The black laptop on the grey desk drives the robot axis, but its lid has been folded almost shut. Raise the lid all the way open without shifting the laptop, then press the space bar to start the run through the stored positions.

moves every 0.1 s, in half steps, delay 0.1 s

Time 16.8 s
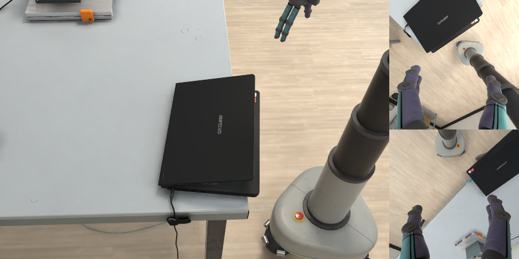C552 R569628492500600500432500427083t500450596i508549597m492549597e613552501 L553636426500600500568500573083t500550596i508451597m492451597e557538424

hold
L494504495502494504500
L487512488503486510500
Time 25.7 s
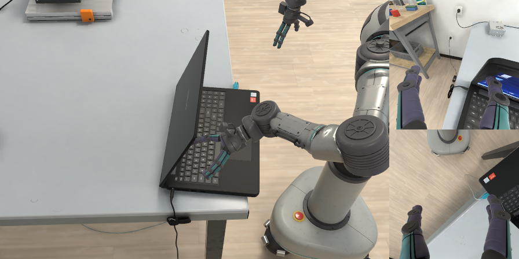C552 R569698492500600500432500427083t500450596i508549597m492549597e613622500 L500690379415544472474510596083t500550596i508451597m492451597e572648357

L402492509490508503500t500501500
L402502509490508503500
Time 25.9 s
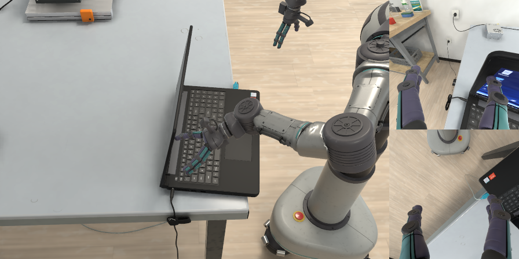C552 R569698492500600500432500427083t500450596i508549597m492549597e613622500 L489688380413542474477514596083t500550596i508451597m492451597e565650361

L405514507490508501500
L407524508490508501500
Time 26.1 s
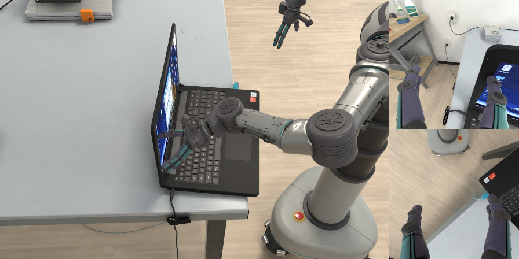C552 R569698492500600500432500427083t500450596i508549597m492549597e613622500 L479689381412541475480517597083t500551596i508451597m492451597e559652366

L413536508492506503500
L421542505494504501500t500498501
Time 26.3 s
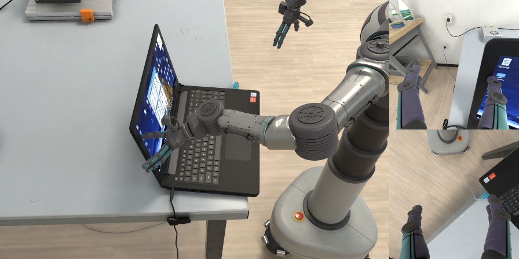C552 R569698492500600500432500427083t500450596i508549597m492549597e613622500 L469692382411540477483520597083t500552595i508451597m492451597e552654373

L433544502494502501500
L447544502496502502500
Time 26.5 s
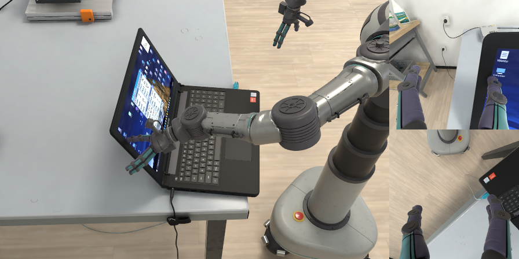C552 R569698492500600500432500427083t500450596i508549597m492549597e613622500 L461697383411539477485522596083t500552595i508451597m492451597e546658381

L462538502t500498501
L474528499498500500500t500498501
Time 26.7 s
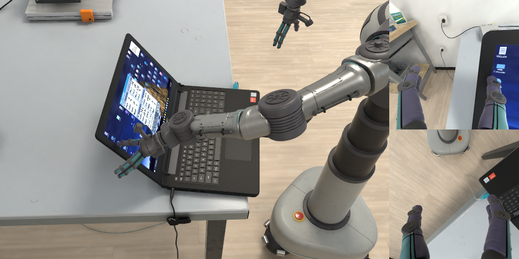C552 R569699492500600500432500427083t500450596i508549597m492549597e613622500 L455702384410538478486523596083t500551596i508451597m492451597e543662389

L488514499
hold
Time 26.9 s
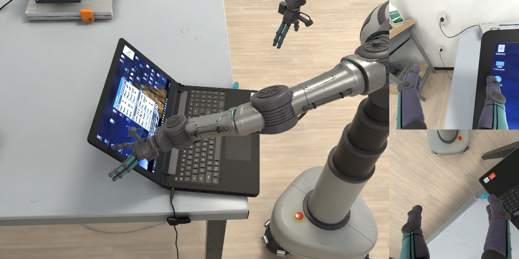C552 R569699492500600500432500427083t500450596i508549597m492549597e613622500 L453704384410538478486523596083t500550596i508451597m492451597e542665393

L500500498
hold
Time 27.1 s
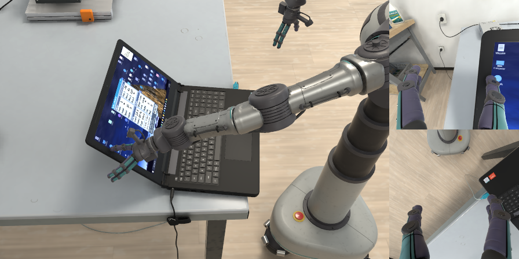C552 R569698492500600500432500427083t500450596i508549597m492549597e613622500 L453704384410538478486524596083t500550596i508451597m492451597e542665393

hold
L522496502496504498500
L543492507493508493500t500499500
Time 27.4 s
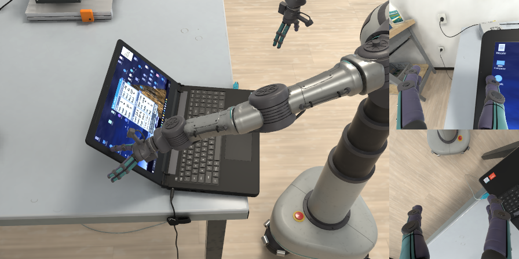C552 R569699492500600500432500427083t500450596i508549597m492549597e613622500 L453705384410539478487524596083t500550596i508451597m492451597e543663390

L562494517489512489500
L573500528487516486500t500501499
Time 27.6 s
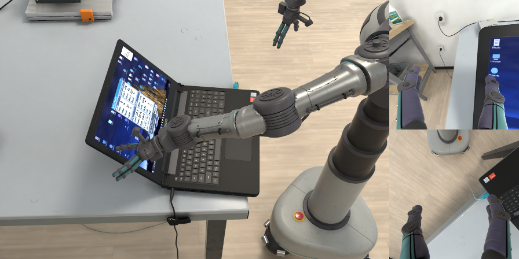C552 R569698492500600500432500427083t500450596i508549597m492549597e613622500 L459704385411541480491528596083t500549597i508451597m492451597e546659381

L580508537488518485500
L584514542486518482500
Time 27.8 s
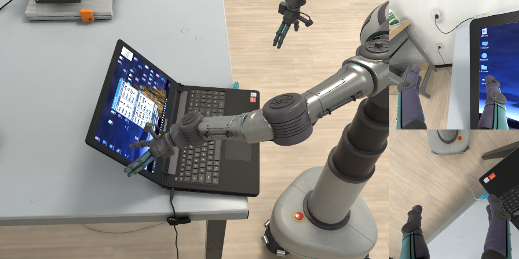C552 R569699492500600500432500427083t500450596i508549597m492549597e613622501 L468704388412544483498533595083t500549596i508451597m492451597e550656375

L584520544486518482500
L582522543486520482500
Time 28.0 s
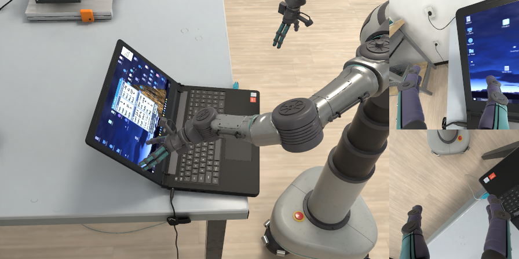C552 R569699492500600500432500427083t500450596i508549597m492549597e613622501 L477706393414549486507538592083t500550596i508451597m492451597e553655371

L581526545486520482500
L579530545486518482500
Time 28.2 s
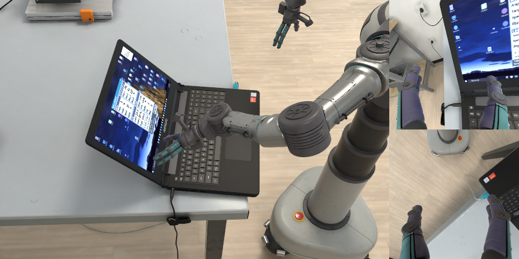C552 R569699492500600500432500427083t500450596i508549597m492549597e613622501 L486709398417554490516542589083t500550596i508451597m492451597e555654369

L577532545486518482500
L575536545486520482500
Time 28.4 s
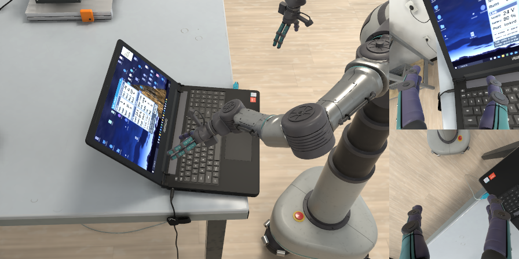C552 R569699492500600500432500427083t500450596i508549597m492549597e613622500 L494712403420559492525545586083t500550596i508451597m492451597e555654369

L568540542488518485500
L558542537487516486500
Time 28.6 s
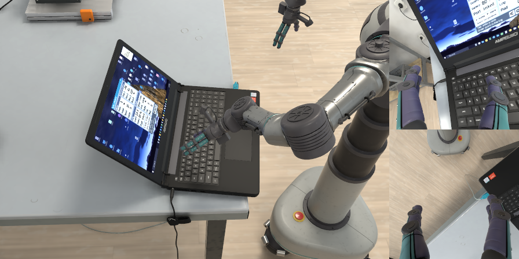C552 R569699492500600500432500427083t500450596i508549597m492549597e613622500 L503716408423564495534548581083t500550596i508451597m492451597e554655371

L545544527489514487500
L530544520491512489500
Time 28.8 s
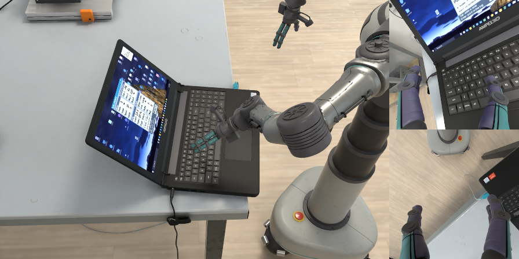C552 R569699492500600500432500427083t500450596i508549597m492549597e613622500 L508721411426567496541550576083t500550596i508451597m492451597e552657373

L515530510495508493500
L506512503
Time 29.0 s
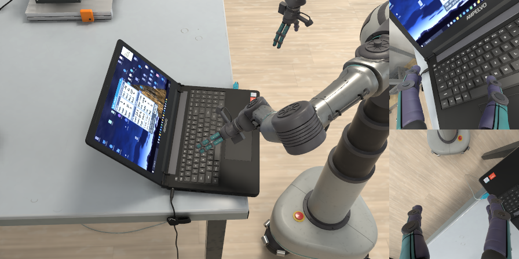C552 R569699492500600500432500427083t500450596i508549597m492549597e613622500 L511726413429570497546550573083t500550596i508451597m492451597e551658375

hold
hold
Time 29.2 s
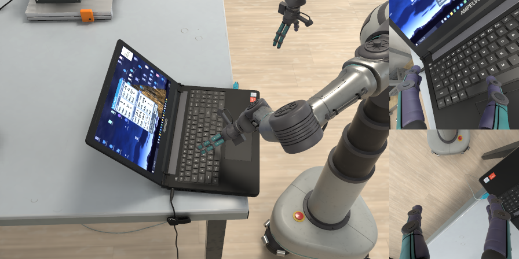C552 R569699492500600500432500427083t500450596i508549597m492549597e613622500 L512727413429570497547550573083t500550596i508451597m492451597e551658375

L502518502
L502534502
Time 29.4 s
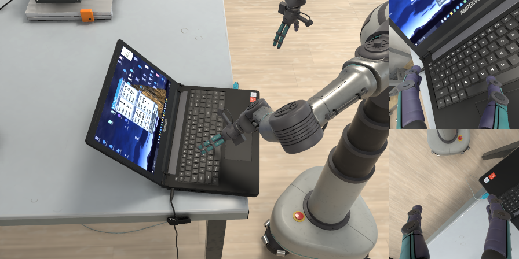C552 R569698492500600500432500427083t500450596i508549597m492549597e613622500 L511727413429570497547550573083t500550596i508451597m492451597e550659376

L502536502
L502528500
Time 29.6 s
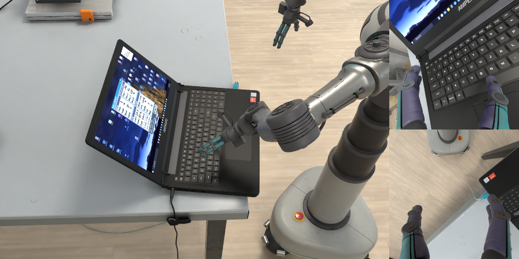C552 R569699492500600500432500427083t500450596i508549597m492549597e613622500 L512731414429570497547550573083t500550596i508451597m492451597e549661378

L502514500
L500500500
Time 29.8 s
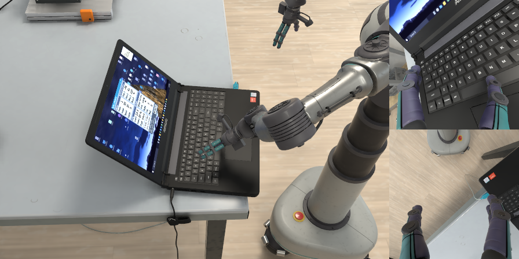C552 R569698492500600500432500427083t500450596i508549597m492549597e613622500 L512733414429570498547550573083t500548596i508451597m492451597e548661379

L498498498
hold
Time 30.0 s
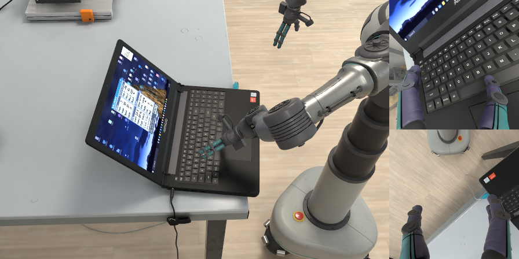C552 R569699492500600500432500427083t500450596i508549597m492549597e613622500 L512733414429571498547549573083t500549596i508451597m492451597e548661379

hold
hold
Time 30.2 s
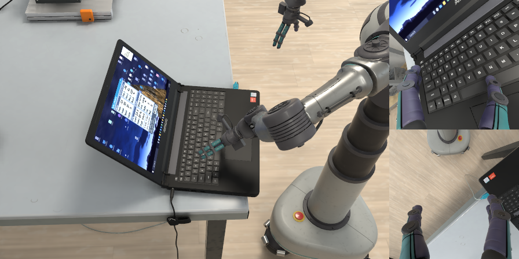C552 R569699492500600500432500427083t500450596i508549597m492549597e613622500 L512733414429570498547550573083t500549596i508451597m492451597e548661379

hold
hold
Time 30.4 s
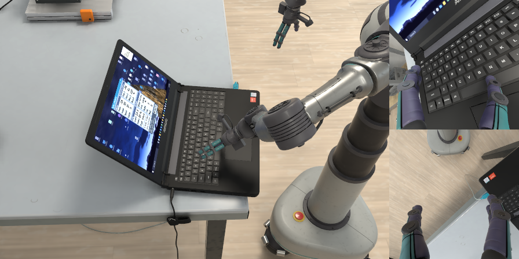C552 R569699492500600500432500427083t500450596i508549597m492549597e613622500 L512733414429570498547550573083t500550596i508451597m492451597e548661379

hold
hold
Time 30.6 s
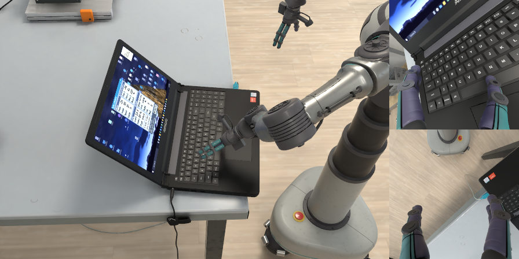C552 R569699492500600500432500427083t500450596i508549597m492549597e613622500 L512733414429570498547550573083t500550596i508451597m492451597e548661379

hold
hold
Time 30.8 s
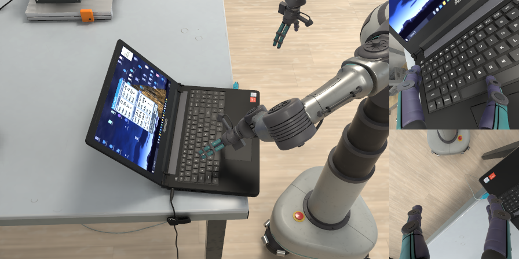C552 R569699492500600500432500427083t500450596i508549597m492549597e613622500 L512733414429570498547550573083t500550596i508451597m492451597e548661379

hold
hold
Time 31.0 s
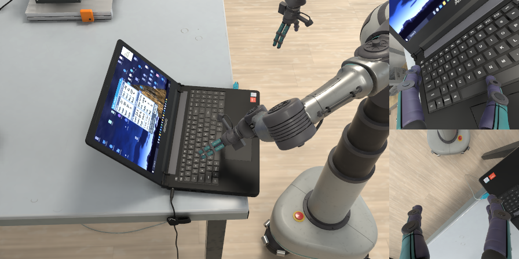C552 R569699492500600500432500427083t500450596i508549597m492549597e613622500 L512733414429570497547550573083t500550596i508451597m492451597e548661379

hold
hold
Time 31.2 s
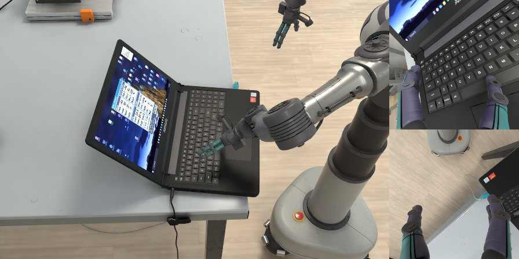C552 R569699492500600500432500427083t500450596i508549597m492549597e613622500 L512733414429570497547550573083t500550596i508451597m492451597e548661379

Lt500501500
hold
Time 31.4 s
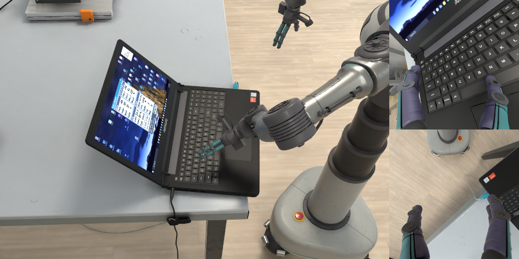C552 R569699492500600500432500427083t500450596i508549597m492549597e613622500 L512733414429570497547550573083t500550596i508451597m492451597e548661379

hold
hold
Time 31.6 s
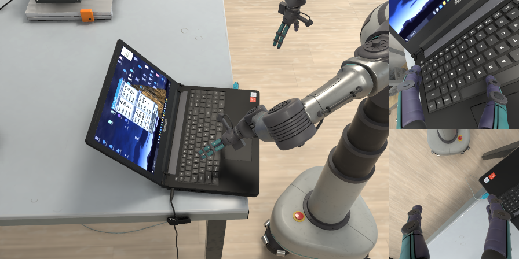C552 R569699492500600500432500427083t500450596i508549597m492549597e613622500 L512733414429570497547550573083t500550596i508451597m492451597e548661379

hold
hold
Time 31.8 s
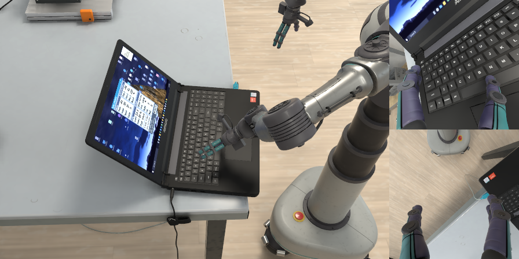C552 R569699492500600500432500427083t500450596i508549597m492549597e613622500 L512733414429570498547550573083t500550596i508451597m492451597e548661379

hold
hold
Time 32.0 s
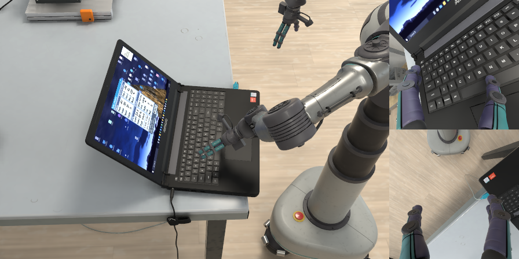C552 R569699492500600500432500427083t500450596i508549597m492549597e613622500 L512733414429570498547550573083t500550596i508451597m492451597e548661379

hold
hold
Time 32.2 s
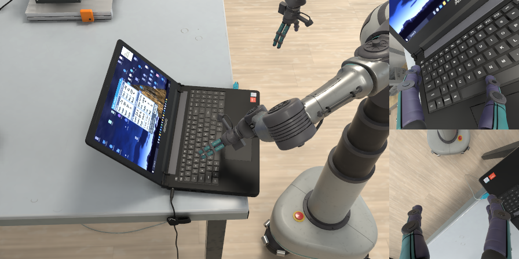C552 R569699492500600500432500427083t500450596i508549597m492549597e613622500 L512733414429570498547550573083t500550596i508451597m492451597e548661379

hold
hold
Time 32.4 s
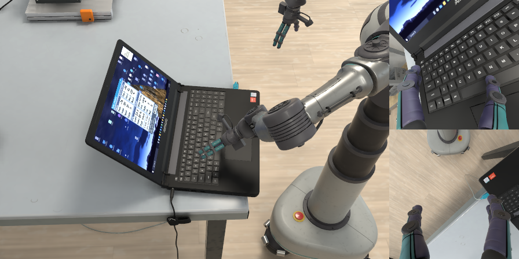C552 R569699492500600500432500427083t500450596i508549597m492549597e613622500 L512733414429570498547550573083t500550596i508451597m492451597e548661379

hold
hold
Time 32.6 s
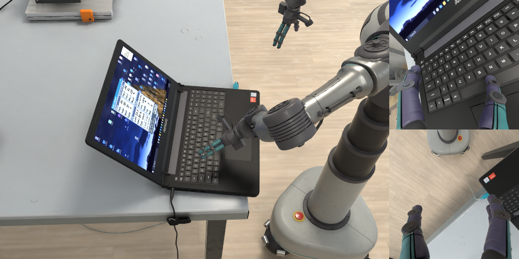C552 R569699492500600500432500427083t500450596i508549597m492549597e613622500 L512733414429570498547550573083t500550596i508451597m492451597e548661379

hold
Lt500501499
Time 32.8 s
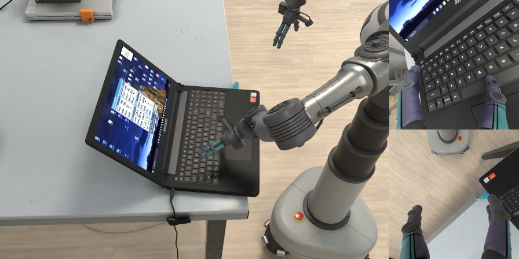C552 R569699492500600500432500427083t500450596i508549597m492549597e613622500 L512733414429570498547550573083t500550596i508451597m492451597e548661379

hold
hold
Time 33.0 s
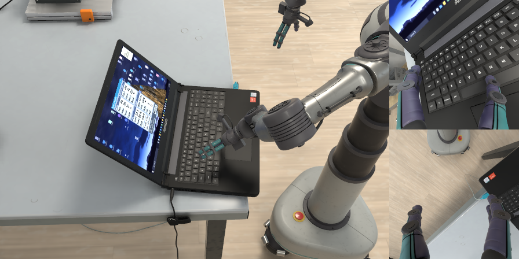C552 R569699492500600500432500427083t500450596i508549597m492549597e613622500 L512733414429570498547550573083t500550596i508451597m492451597e548661379

hold
hold
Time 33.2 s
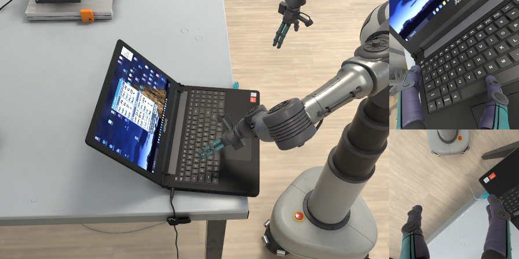C552 R569699492500600500432500427083t500450596i508549597m492549597e613622500 L512733414429570497547550573083t500550596i508451597m492451597e548661379

hold
hold
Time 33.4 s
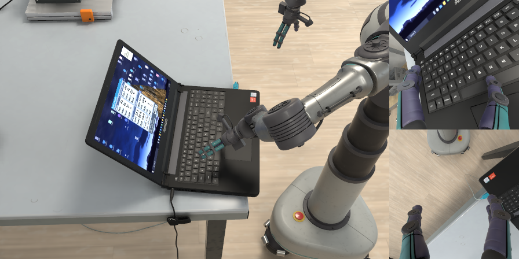C552 R569699492500600500432500427083t500450596i508549597m492549597e613622500 L512733414429570497547550573083t500550596i508451597m492451597e548661379

hold
L502468500
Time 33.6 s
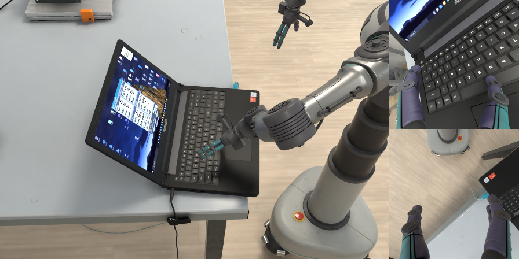C552 R569699492500600500432500427083t500450596i508549597m492549597e613622500 L512733414429570497547550573083t500550596i508451597m492451597e548661379

L504434500t500501500
L508414499
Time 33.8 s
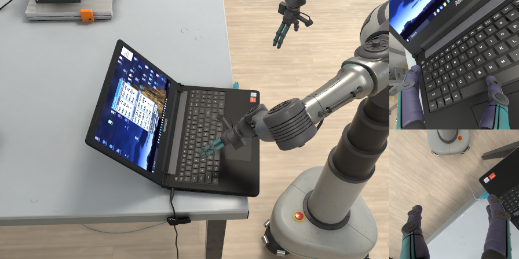C552 R569699492500600500432500427083t500450596i508549597m492549597e613622500 L512728414429570497547550573083t500550596i508451597m492451597e551658375

L512408497
L518406498t500499500
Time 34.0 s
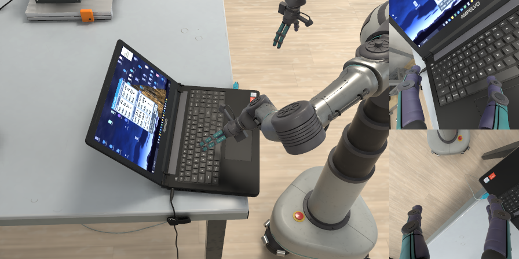C552 R569699492500600500432500427083t500450596i508549597m492549597e613622501 L513719414429570497547550573083t500551596i508451597m492451597e555655370

L524412499
L526424499
